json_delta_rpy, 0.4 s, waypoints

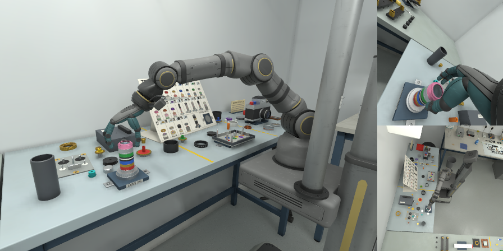R 291 568 109, 3 1 -100, 50 87 2, 55, tips 12 5 104, 20 72 105, 5 73 105. Base. Camera -228 772 314, 74 -62 -27, -64 -77 2

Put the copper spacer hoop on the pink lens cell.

{"arm": {"position": {"x": 12.9, "y": -24.1, "z": 25.2}, "rotation": {"roll": -0.1, "pitch": 0.0, "yaw": 0.0}, "thumb": {"thumb_x": 0.1, "thumb_y": -0.5, "thumb_z": 0.0}, "index": {"index_x": 0.0, "index_y": 0.2, "index_z": 0.0}, "middle": {"middle_x": 0.0, "middle_y": 0.2, "middle_z": 0.0}}, "base": {"forward": 0.0, "left": 0.1, "turn_left": 0.0}}
